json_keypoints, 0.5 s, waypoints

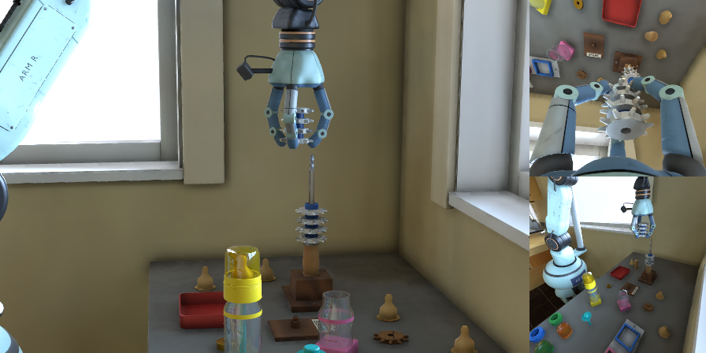R 490 122 1080, -1 0 -100, 47 88 -1, 38, tips 0 -21 145, 25 15 147, -25 15 147. Camera 77 -1182 1261, 26 95 -18, 96 -27 0
{"arm": {"points": [491.3, 122.1, 1200.2, 476.2, 96.8, 1080.4, 503.5, 147.4, 1080.0], "thumb": [0.0, -21.3, 144.8], "index": [25.1, 15.2, 146.5], "middle": [-25.5, 15.3, 146.8]}}

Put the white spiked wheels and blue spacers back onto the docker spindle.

{"arm": {"points": [530.5, 157.7, 1184.2, 520.6, 139.2, 1064.1, 541.3, 177.8, 1064.4], "thumb": [0.0, -19.8, 144.2], "index": [19.1, 13.9, 144.8], "middle": [-19.1, 13.8, 144.9]}}
